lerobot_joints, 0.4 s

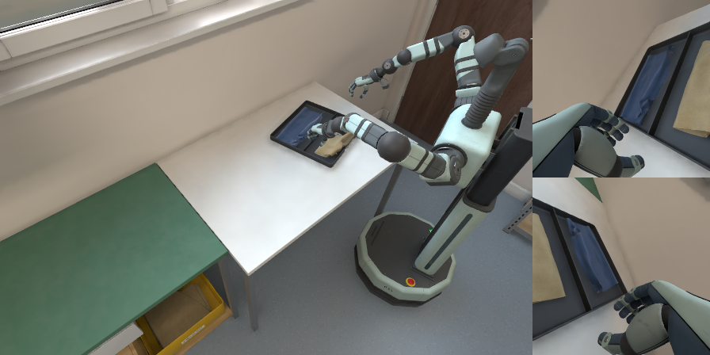R joints 148 37 25 111 21 -3 -44, 550 -205 928, 10 3 -99, 92 38 11, 32, tips 13 17 105, 18 62 105, 4 62 105, -10 62 103. L joints 144 41 34 110 29 -2 -46, 550 198 929, 10 -3 -100, -92 39 -10, 33, tips 13 -17 104, 18 -62 105, 4 -62 105, -11 -62 102. Torso joints 614. Base. Camera 149 1167 1875, 37 -54 -76, -82 -57 -1
{"right_j1.pos": 148.0, "right_j2.pos": 36.7, "right_j3.pos": 24.8, "right_j4.pos": 110.9, "right_j5.pos": 20.8, "right_j6.pos": -2.7, "right_j7.pos": -43.7, "right_grip.pos": 40, "right_thumb_x.pos": 12.9, "right_thumb_y.pos": 17.1, "right_thumb_z.pos": 104.7, "right_index_x.pos": 17.6, "right_index_y.pos": 62.1, "right_index_z.pos": 105.0, "right_middle_x.pos": 3.6, "right_middle_y.pos": 61.7, "right_middle_z.pos": 105.3, "right_ring_x.pos": -10.2, "right_ring_y.pos": 62.1, "right_ring_z.pos": 102.6, "left_j1.pos": 143.6, "left_j2.pos": 41.1, "left_j3.pos": 34.3, "left_j4.pos": 110.0, "left_j5.pos": 29.3, "left_j6.pos": -2.0, "left_j7.pos": -46.3, "left_grip.pos": 40, "left_thumb_x.pos": 12.5, "left_thumb_y.pos": -16.6, "left_thumb_z.pos": 104.5, "left_index_x.pos": 17.7, "left_index_y.pos": -61.8, "left_index_z.pos": 105.4, "left_middle_x.pos": 3.6, "left_middle_y.pos": -61.6, "left_middle_z.pos": 105.0, "left_ring_x.pos": -10.7, "left_ring_y.pos": -62.1, "left_ring_z.pos": 102.4, "t1.pos": 613.9, "forward.pos": 0.0, "left.pos": 0.0, "turn_left.pos": 0.0}

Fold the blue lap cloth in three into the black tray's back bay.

{"right_j1.pos": 163.4, "right_j2.pos": 45.6, "right_j3.pos": 16.0, "right_j4.pos": 119.2, "right_j5.pos": 25.7, "right_j6.pos": -13.5, "right_j7.pos": -54.1, "right_grip.pos": 40, "right_thumb_x.pos": 12.9, "right_thumb_y.pos": 16.6, "right_thumb_z.pos": 104.6, "right_index_x.pos": 18.0, "right_index_y.pos": 62.6, "right_index_z.pos": 105.0, "right_middle_x.pos": 3.7, "right_middle_y.pos": 62.1, "right_middle_z.pos": 105.4, "right_ring_x.pos": -10.4, "right_ring_y.pos": 61.6, "right_ring_z.pos": 102.5, "left_j1.pos": 158.2, "left_j2.pos": 53.6, "left_j3.pos": 28.3, "left_j4.pos": 118.6, "left_j5.pos": 37.6, "left_j6.pos": -12.3, "left_j7.pos": -57.3, "left_grip.pos": 41, "left_thumb_x.pos": 12.6, "left_thumb_y.pos": -16.2, "left_thumb_z.pos": 104.5, "left_index_x.pos": 17.2, "left_index_y.pos": -62.0, "left_index_z.pos": 105.4, "left_middle_x.pos": 3.6, "left_middle_y.pos": -61.5, "left_middle_z.pos": 105.3, "left_ring_x.pos": -10.5, "left_ring_y.pos": -61.8, "left_ring_z.pos": 102.3, "t1.pos": 613.8, "forward.pos": 0.0, "left.pos": -0.1, "turn_left.pos": 0.0}
